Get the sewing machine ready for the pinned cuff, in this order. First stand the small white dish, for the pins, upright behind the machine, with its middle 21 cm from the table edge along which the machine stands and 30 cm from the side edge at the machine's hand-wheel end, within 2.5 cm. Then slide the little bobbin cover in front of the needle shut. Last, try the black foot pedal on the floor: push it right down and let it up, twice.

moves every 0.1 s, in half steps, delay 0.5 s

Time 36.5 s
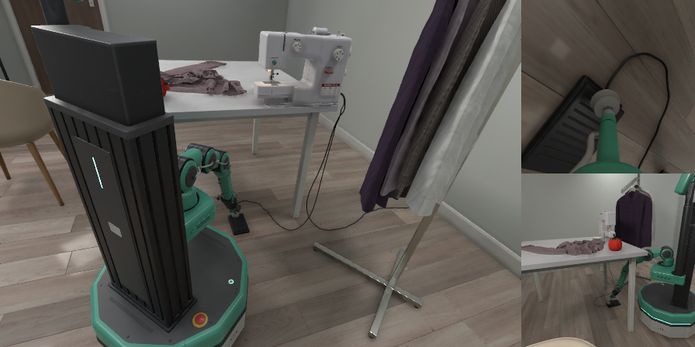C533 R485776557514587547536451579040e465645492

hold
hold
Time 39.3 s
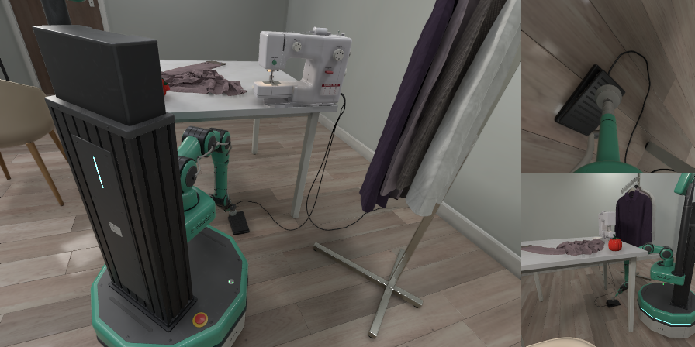C533 R480756541517580558534440573040e466622495

hold
hold
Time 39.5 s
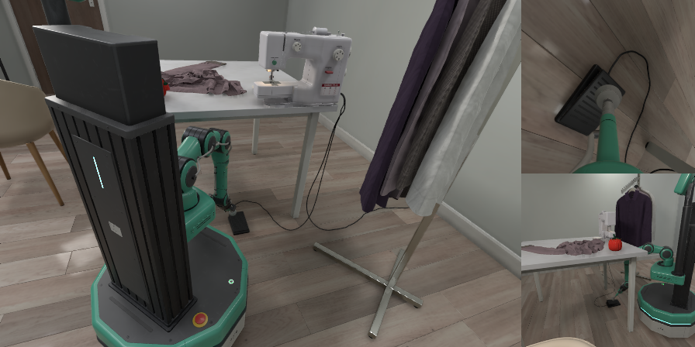C533 R480756541517580558534440573040e466623495

hold
hold
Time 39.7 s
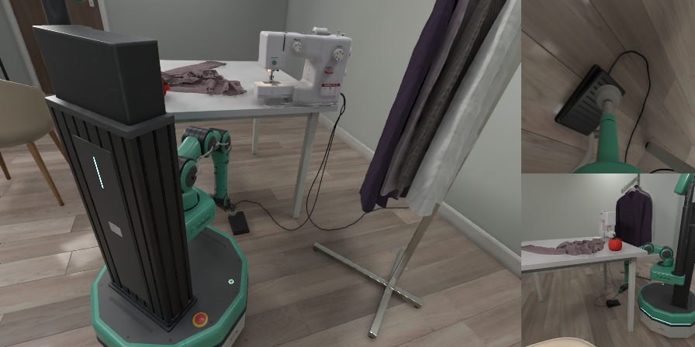C533 R480756541517580558534440573040e466623495

hold
hold
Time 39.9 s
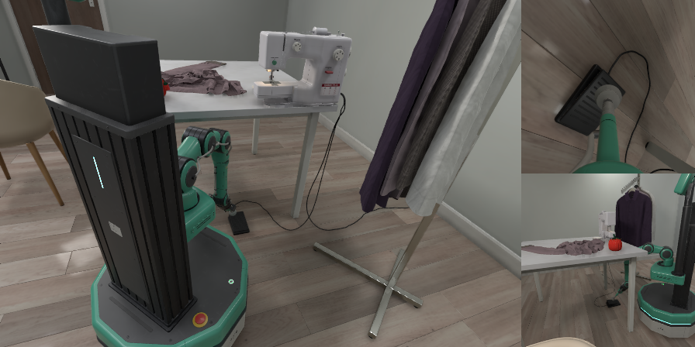C533 R480756541517580558534440573040e466623495

done
